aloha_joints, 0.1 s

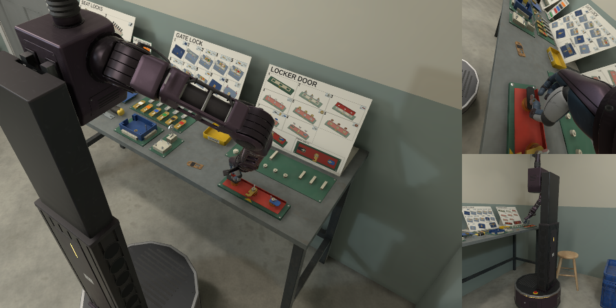R joints 45 62 -108 85 -6 8 57, 343 -266 850, 0 1 -100, 58 82 0, 6, tips 14 26 91, 15 53 91, 6 37 62, -8 33 56, -18 33 50. Torso joints 870. Base. Camera -398 -777 1803, 59 42 -68, 58 -81 0
[0.782, 1.078, -1.879, 1.480, -0.097, 0.143, 0.997, 0.07, 0.014, 0.026, 0.091, 0.015, 0.053, 0.091, 0.006, 0.037, 0.062, -0.008, 0.033, 0.056, -0.018, 0.033, 0.050, 0.870, 0.000, 0.000, 0.000]

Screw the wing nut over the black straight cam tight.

[0.981, 0.979, -2.109, 1.334, -0.280, 0.449, 0.951, 0.07, 0.015, 0.026, 0.091, 0.015, 0.052, 0.091, 0.006, 0.037, 0.062, -0.008, 0.033, 0.056, -0.017, 0.033, 0.050, 0.870, 0.000, 0.000, 0.000]
